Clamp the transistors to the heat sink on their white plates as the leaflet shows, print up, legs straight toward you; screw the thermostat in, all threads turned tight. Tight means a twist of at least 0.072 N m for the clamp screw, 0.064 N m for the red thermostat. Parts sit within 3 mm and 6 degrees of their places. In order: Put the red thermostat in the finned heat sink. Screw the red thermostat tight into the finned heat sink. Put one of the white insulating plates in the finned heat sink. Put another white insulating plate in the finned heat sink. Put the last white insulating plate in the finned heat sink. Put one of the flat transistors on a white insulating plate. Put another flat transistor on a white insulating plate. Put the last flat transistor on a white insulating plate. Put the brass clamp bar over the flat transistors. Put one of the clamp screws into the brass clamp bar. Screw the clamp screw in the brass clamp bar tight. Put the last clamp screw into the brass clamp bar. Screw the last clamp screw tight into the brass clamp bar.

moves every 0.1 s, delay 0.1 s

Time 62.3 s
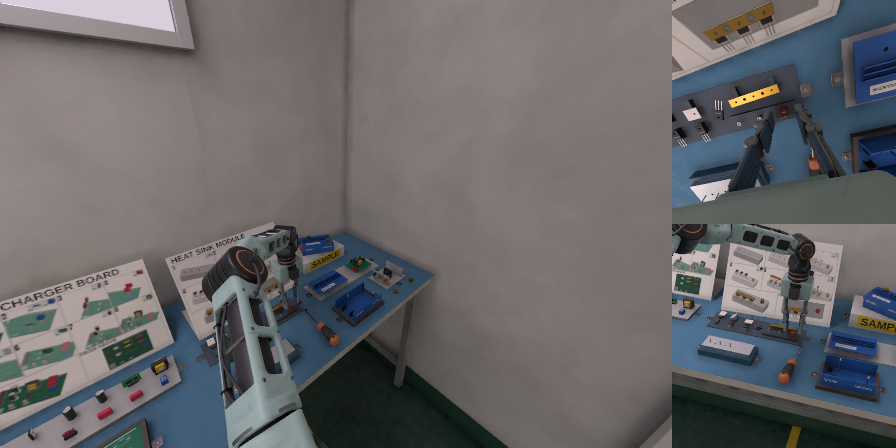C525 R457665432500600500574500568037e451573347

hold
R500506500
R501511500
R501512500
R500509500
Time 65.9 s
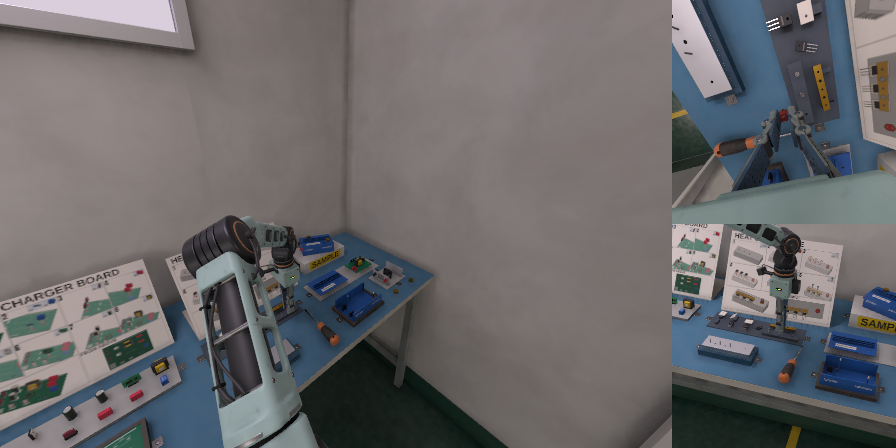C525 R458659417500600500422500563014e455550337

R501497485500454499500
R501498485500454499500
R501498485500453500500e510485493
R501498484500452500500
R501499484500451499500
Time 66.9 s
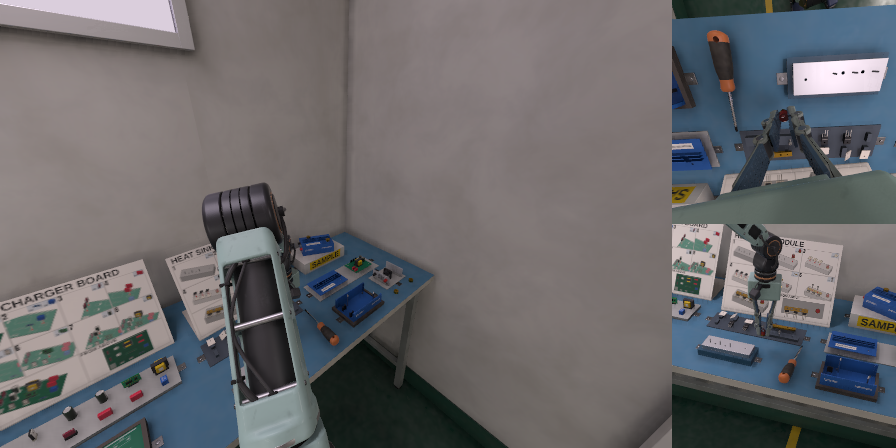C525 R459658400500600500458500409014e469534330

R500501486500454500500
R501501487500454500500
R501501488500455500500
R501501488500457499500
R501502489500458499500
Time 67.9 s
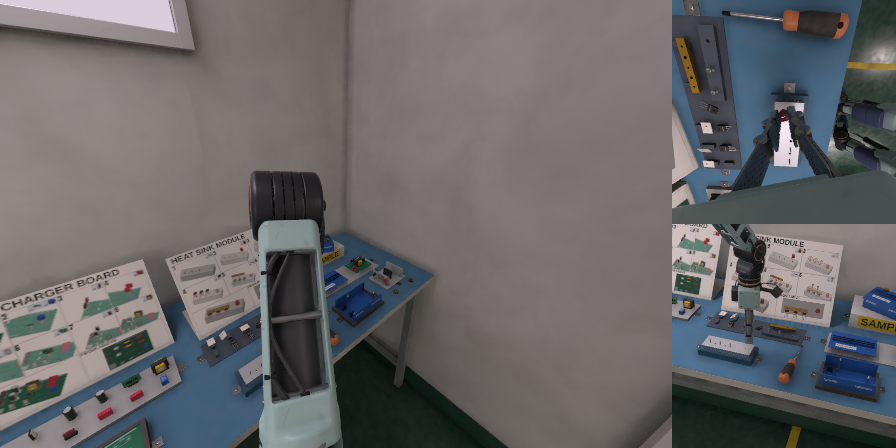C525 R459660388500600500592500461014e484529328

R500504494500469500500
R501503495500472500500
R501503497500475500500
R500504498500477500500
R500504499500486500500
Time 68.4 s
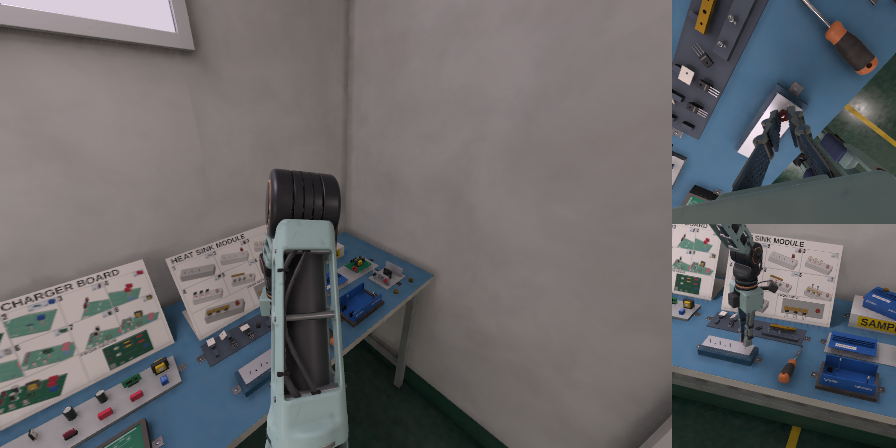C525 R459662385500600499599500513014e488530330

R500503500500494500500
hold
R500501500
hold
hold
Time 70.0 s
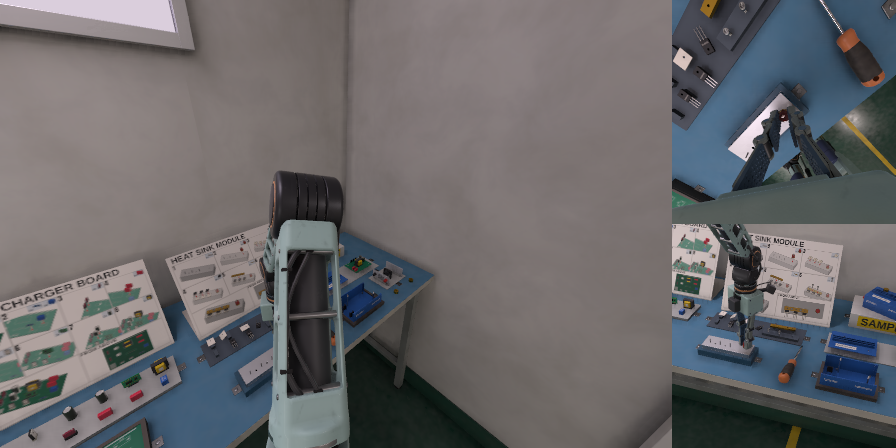C525 R459664385500600500598500519014e488531331

R500502501
R500501500
R500501500500500500500
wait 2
R500501500500525500500e488499497
R500501500499549500500
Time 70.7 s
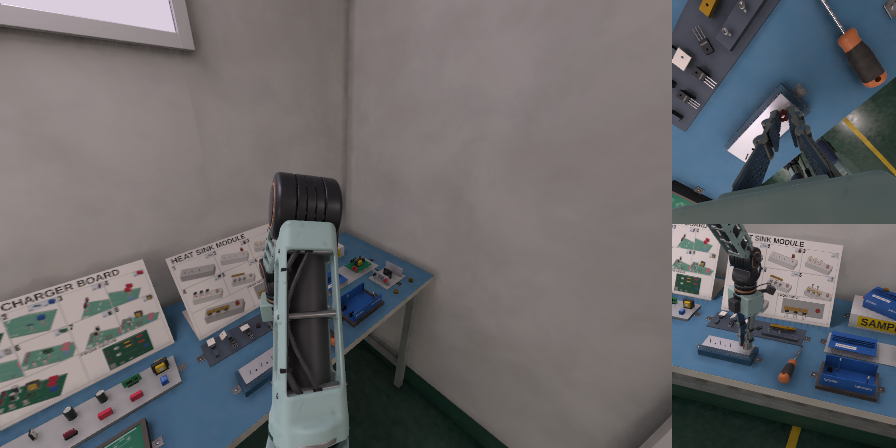C525 R459664385500600500599500514014e486531331

R500501500499558500500
R500501500500559500500
R500502500500559500500
R500502500500559500500
R500502499500558500500
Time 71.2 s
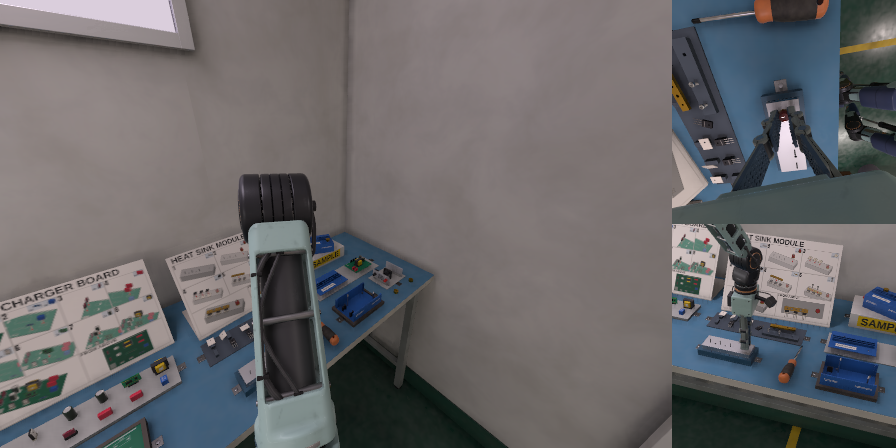C525 R459664385501600500549499413014e476530328

R500502499500559501500
R500502499499558501500
R500502499499558500500e478503495
R500502499499559500500
R500502499499559500500
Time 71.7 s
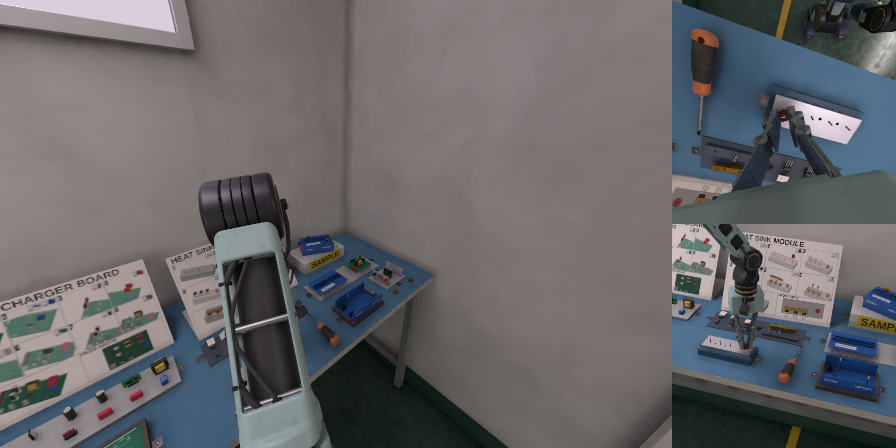C525 R459664385500600500454500411014e466530325

R500502499499559500500
R500502499499558500500
R500502499499558501500
R500502499499559501500
R499502499499559501500
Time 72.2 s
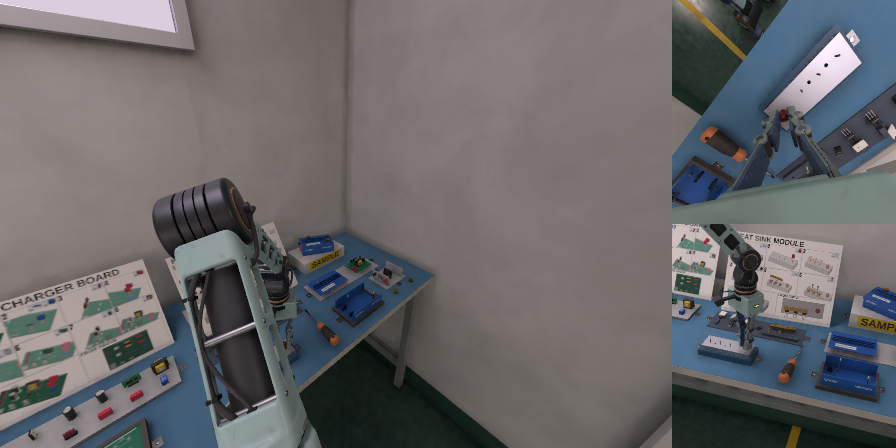C525 R459664385500600500400500503015e456533322

R499502499499559500500e476511495
R499502500499558500500
R500502500499558501500
R500502500499558501500
R500502500499558500500
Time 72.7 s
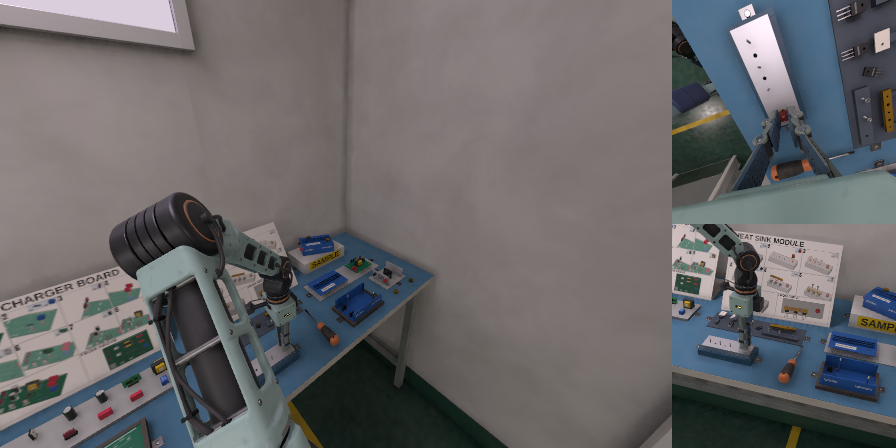C525 R459664385499600500458500591015e445538319

R500502500500559499500
R500502500499559500500e476517493
R500502500499559500500
R500502500499559500500
R500502500499558500500
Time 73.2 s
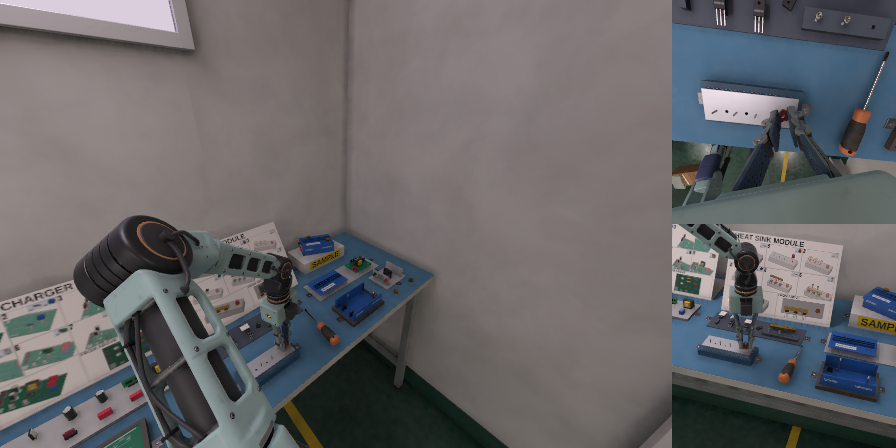C525 R459664385500600500571500571015e434546316

R500502500499554500500
R500502500499534500500
R500502500499513500500
hold
hold
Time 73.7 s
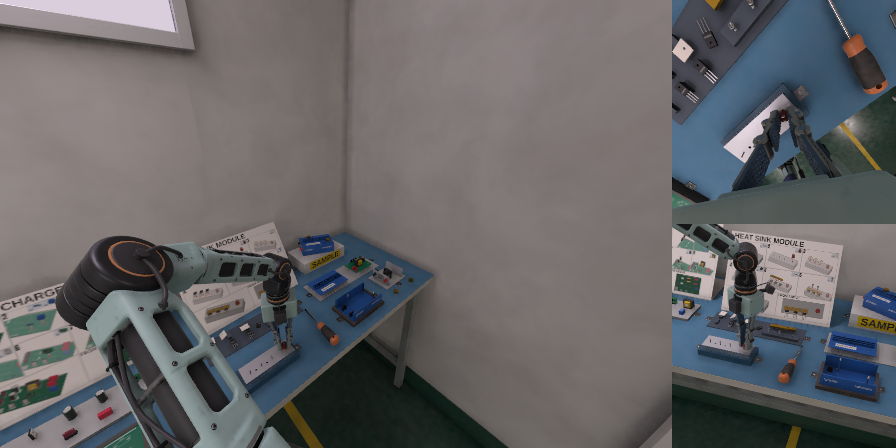C525 R459664386500600500597500525014e430550315

R500502500500499500510
R500502500500499500507
hold
hold
R500499500500496500500
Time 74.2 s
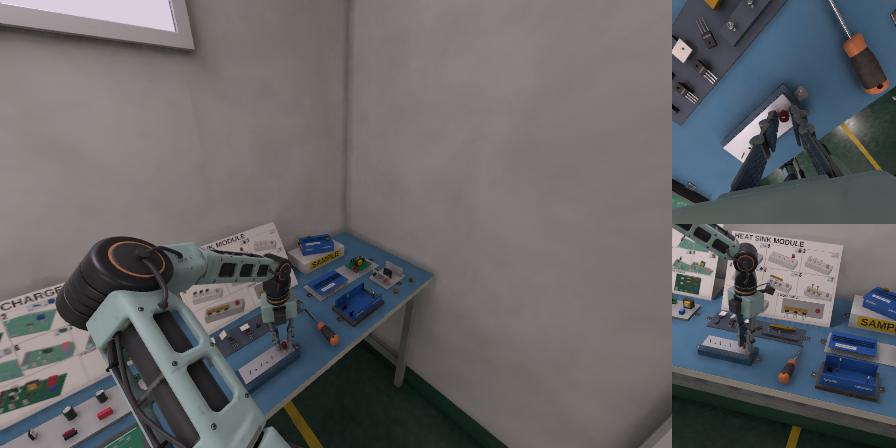C525 R459664385500600500597500526022e430550315

R500499500500476500500
R500499499500454500500
R500499499500444500500e514486503
R500499500501442499500
R500500500501443499500
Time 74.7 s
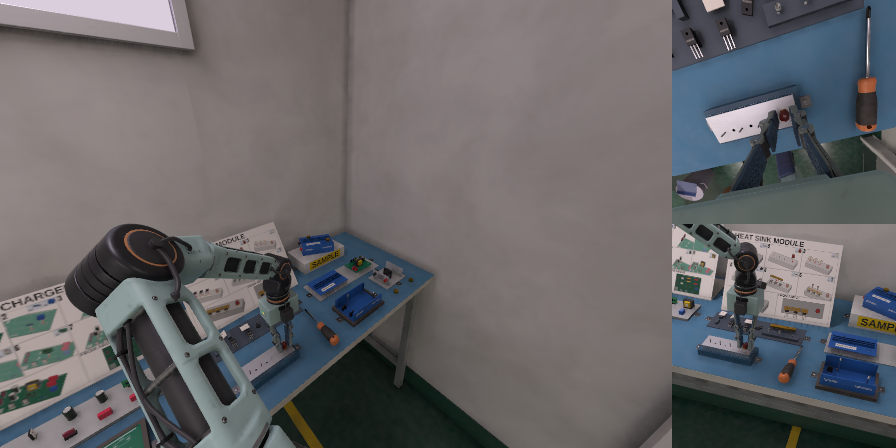C525 R459664385500600500549500587022e436544316

R500500500500443500500
R500499500500443500500
R500499500500442500500
R500500499500443500500
R500500500500443500500
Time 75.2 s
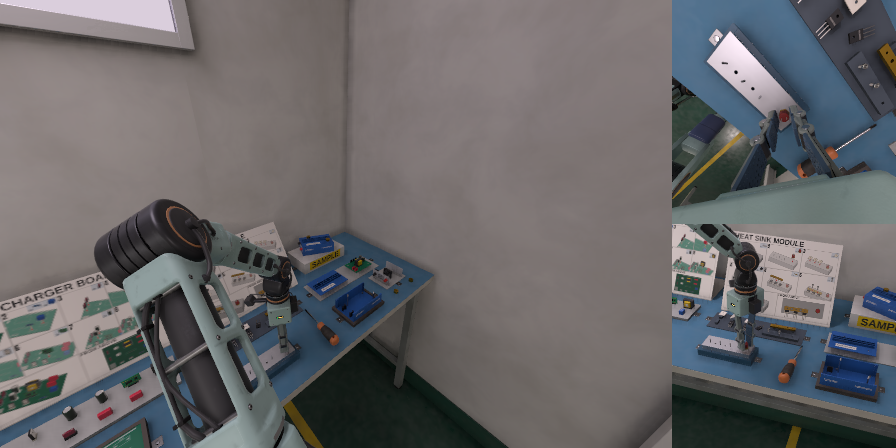C525 R459664385500600500454500589022e447537320

R500500500500442500500
R500500500500443500500
R500499501501442500500e516493504
R500499500501443500500
R500500499500443500500
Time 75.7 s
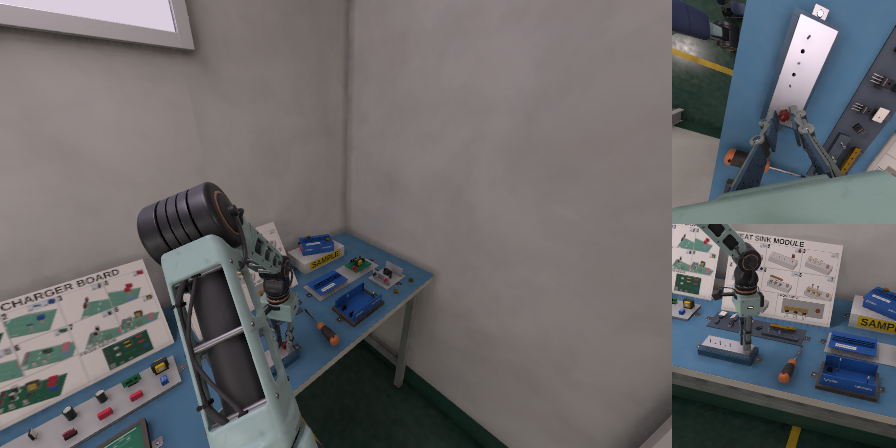C525 R459664385500600500400500499022e457533322

R500500500500443500500
R500500501500442500500
R500500500500443499500
R500500500501442499500
R500500500500443500500
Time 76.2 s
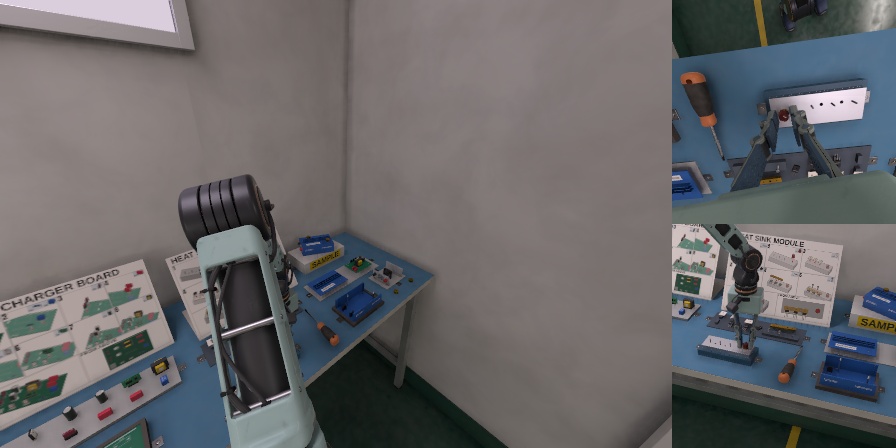C525 R459664385501600499455500411022e468530325

R501500500500443500500
R501500500500442500500
R500500499500442500500
R500500500500443500500
R500500500500443500500
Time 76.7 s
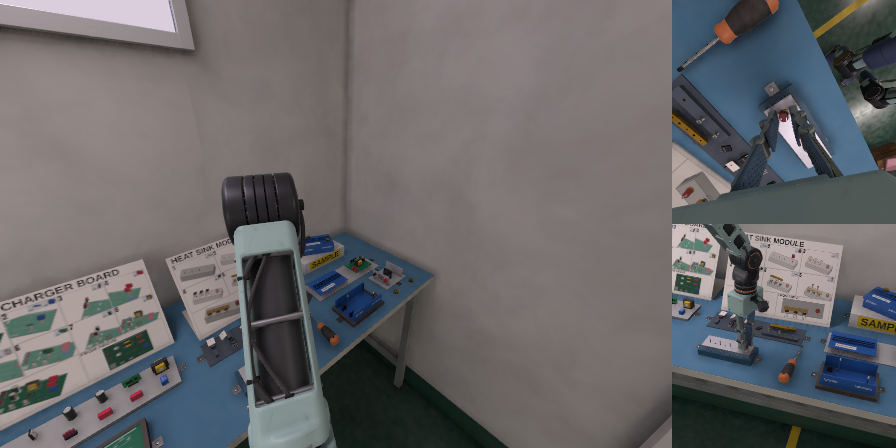C525 R459664385501600500559499419022e478530328

R500500500500442500500
R500501500500443500500e515502504
R500501500500446500500
R499500500500463500500
R500500500501483500478
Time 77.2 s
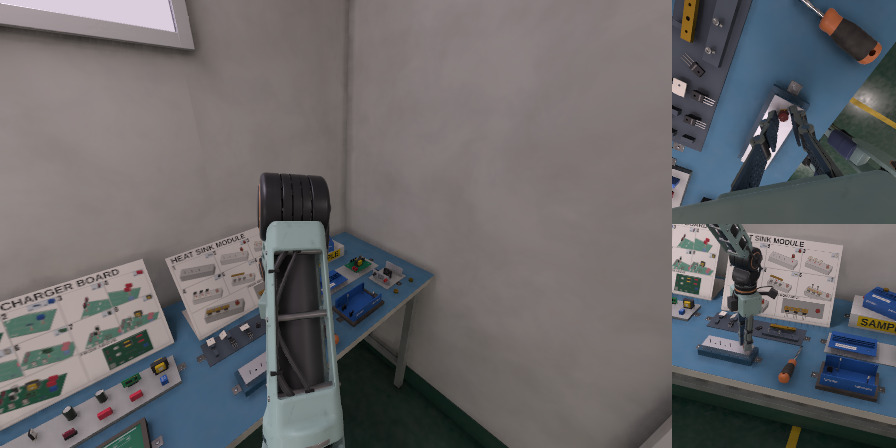C525 R459664385501600500600499510022e486531331

R500500500500494500500e507500501
hold
hold
hold
hold
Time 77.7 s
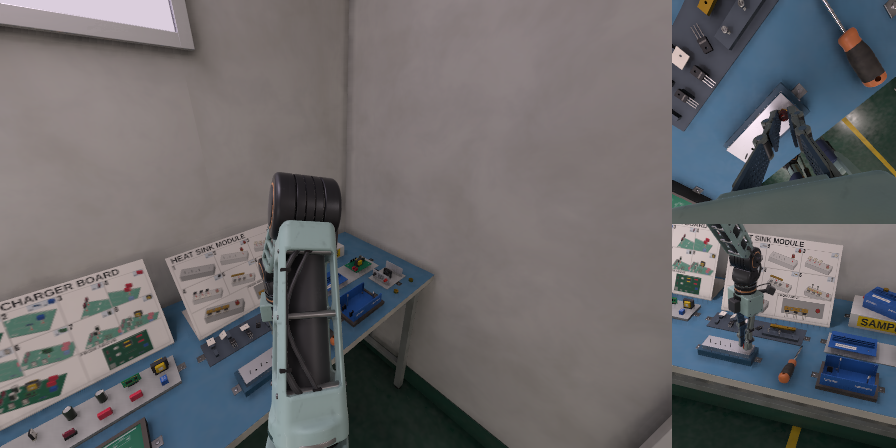C525 R459664385501600500598499519015e488531331

hold
hold
R500500500500525501500
R500500500500550501500
R500500500500557500500
R500500500500558500500
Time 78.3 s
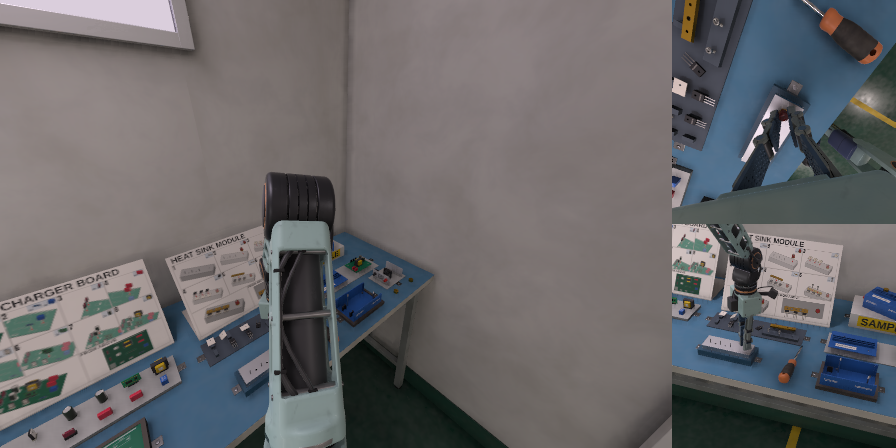C525 R459664385500600500596500471015e483530330

R500500500500558500500
R500500500500559500500
R500500500500558500500
R501500500500557500500
R501501500499558500500
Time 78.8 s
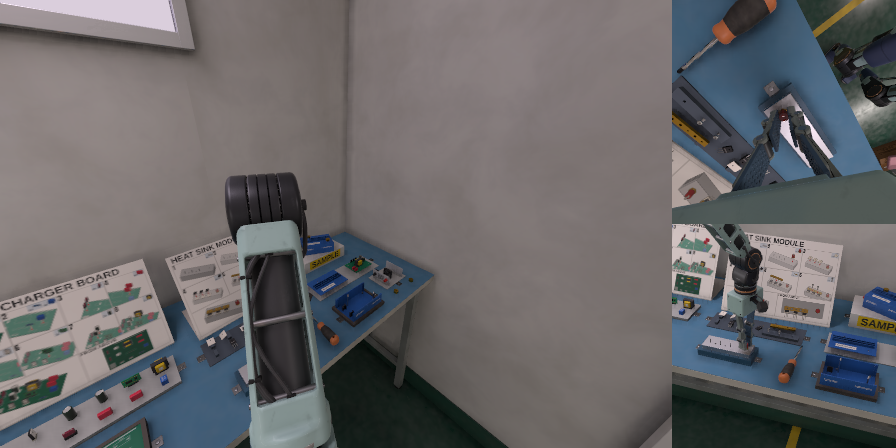C525 R459664385501600500517500402015e473530327

R500501500499558500500e479502495
R500501499500559500500
R500501499500559500500
R500501499499559500500
R500501500499558501500
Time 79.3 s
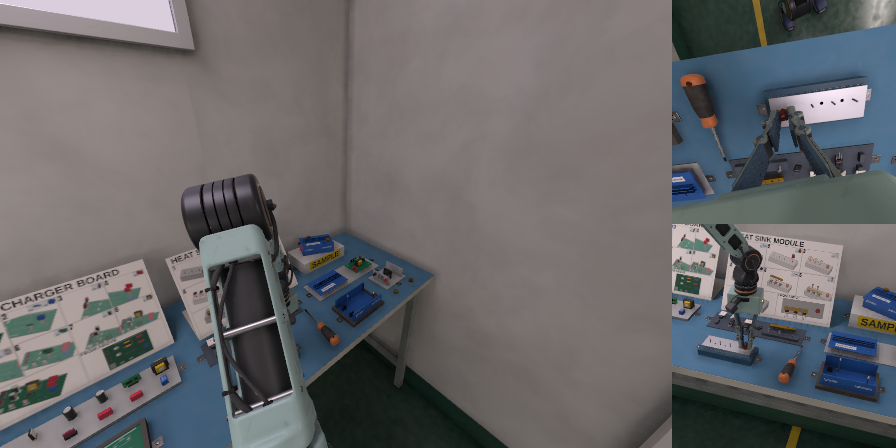C525 R459665385500600500420500441015e462531324

R500501499499558501500
R500501499499559500500
R499501499499558500500e477508494
R499501499500557500500
R499501500500558500500
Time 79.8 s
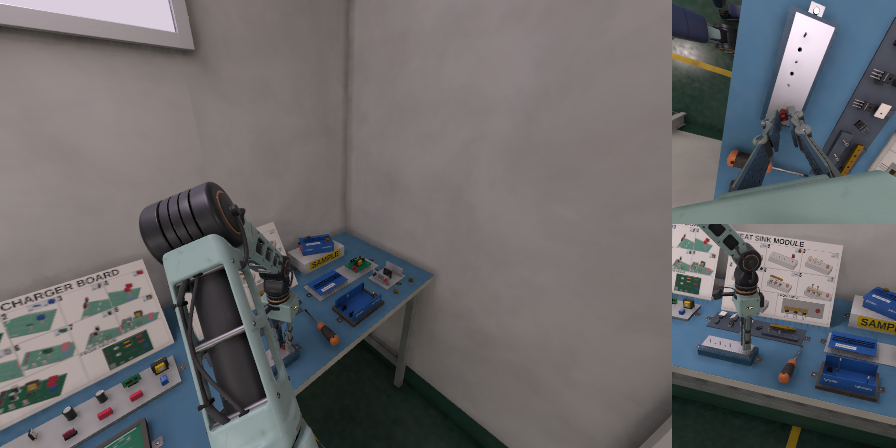C525 R459664385500600500411500546015e451535321

R499501500500558501500
R499501500500559501500
R499501500499558500500
R499501500499557500500
R499501500500558500500e479515494
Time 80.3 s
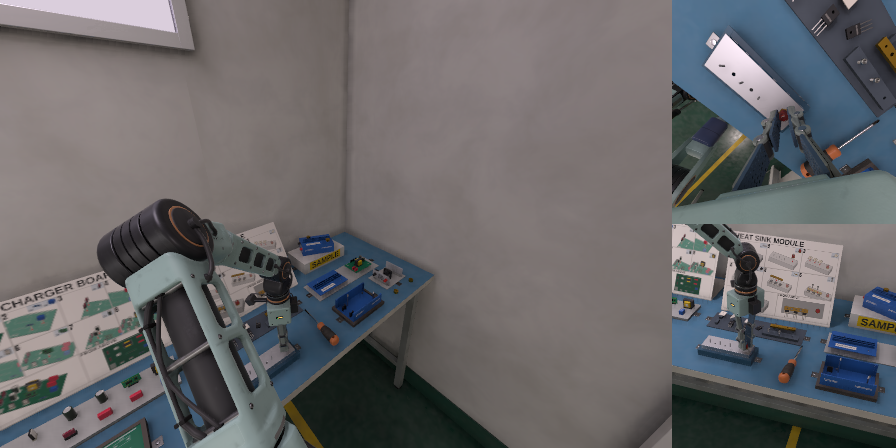C525 R459664385500600500512500599015e441541318

R499501500500558500500
R499501500499558500500
R500501500499558500500
R500501500500555500500
R500501500500533500500
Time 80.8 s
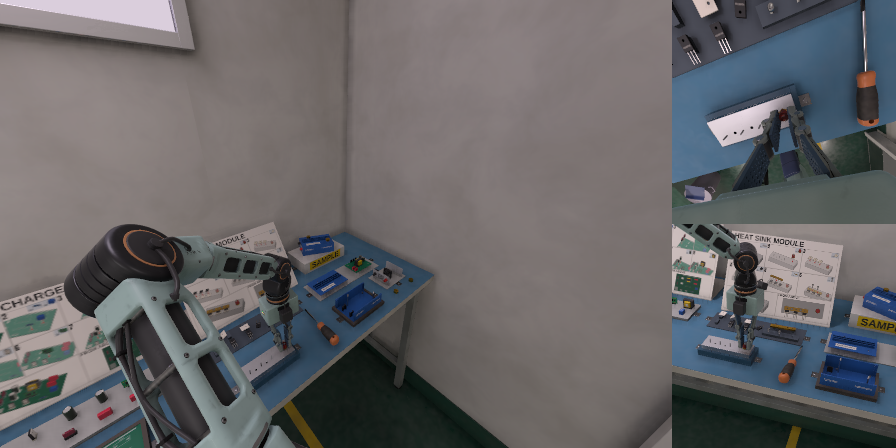C525 R459664385500600500590500544015e431548315

R500501501500511500500
hold
hold
R500501501500500500510
R500501501500500500507
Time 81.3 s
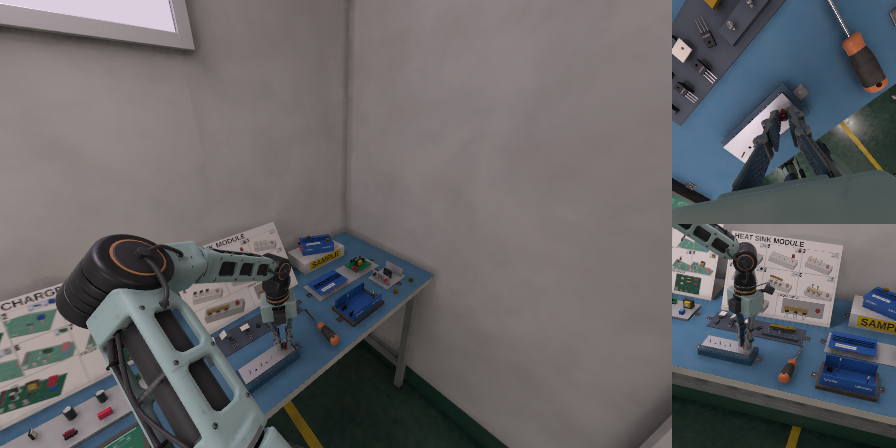C525 R459664385501600500597499525015e430549315

Re498502500
hold
R500500499500495500500
R500500500500475500500
R501499500500454500500
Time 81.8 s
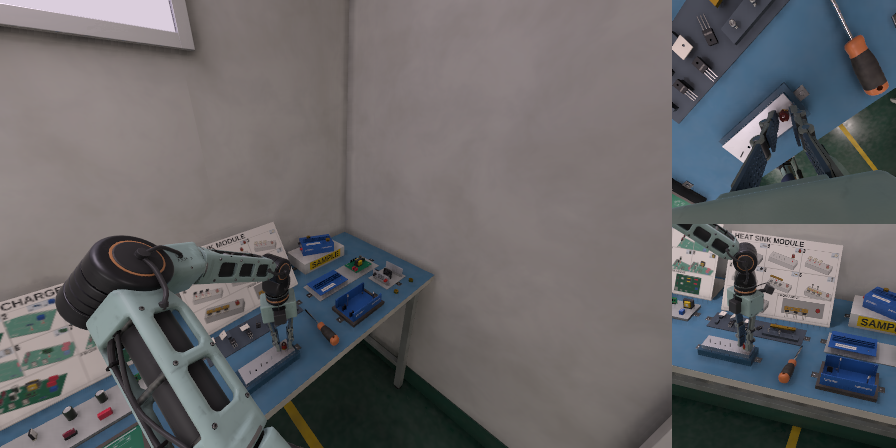C525 R459665385501600500591499541022e431549315

R501499500500445500500
R500499500500442500500
R499500500501442500500e517486504
R500500500501443500500
R500500499500442500500
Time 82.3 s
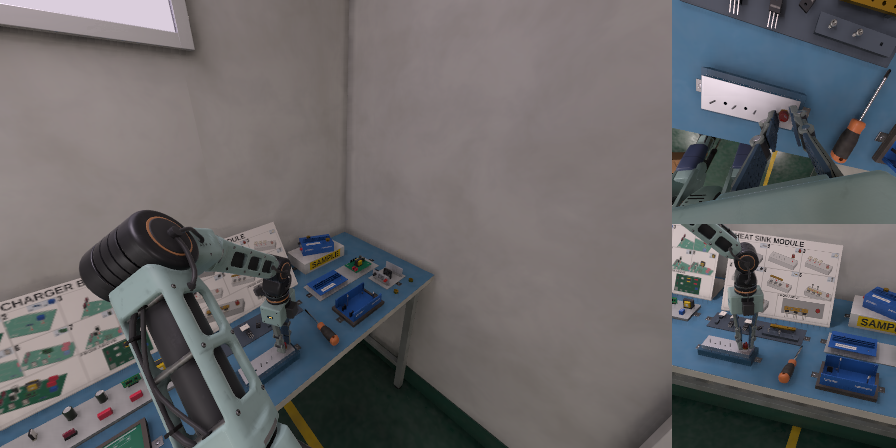C525 R459665385500600500497500600022e441541318

R500499500500442500500
R500499501500442500500
R500500500500443500500
R500500500500443500500
R500500500501443500500
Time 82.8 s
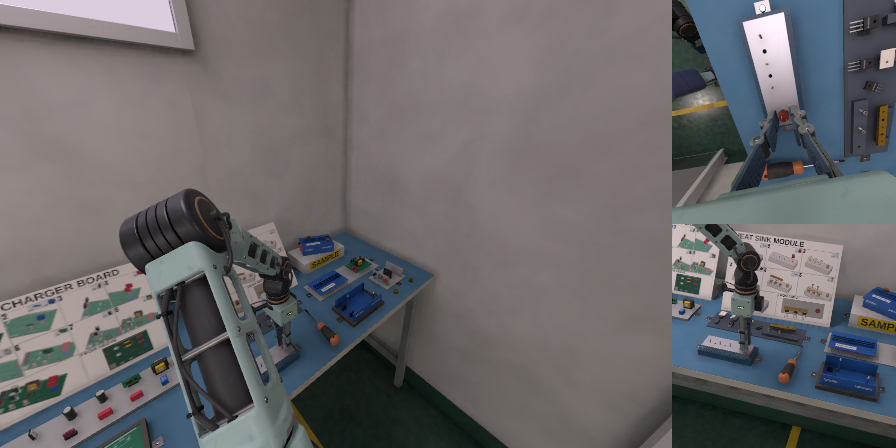C525 R459665385500600499414500552022e452535321

R500499500501442500500
R500499500500443500500e516495504
R500500500500443499500
R500500500500443499500
R500500500500443500500
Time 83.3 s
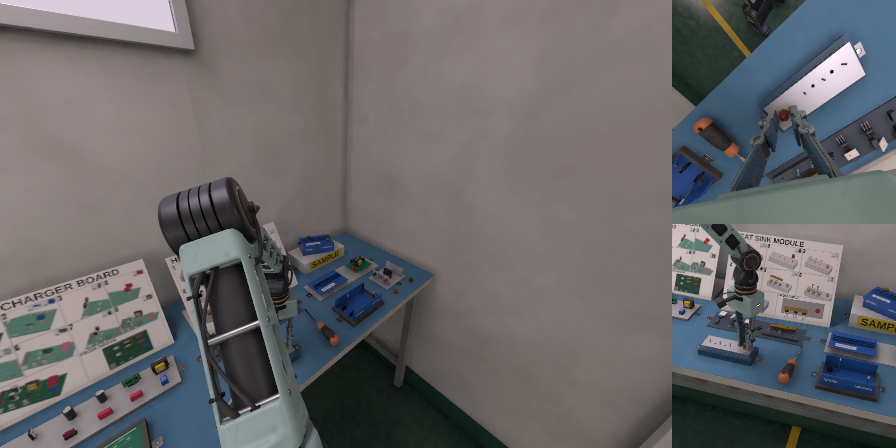C525 R459664385501600499415500447022e462531324

R501500500500443500500
R500500500500442500500
R500500500500442500500
R500500500500443500500
R500500500500443500500
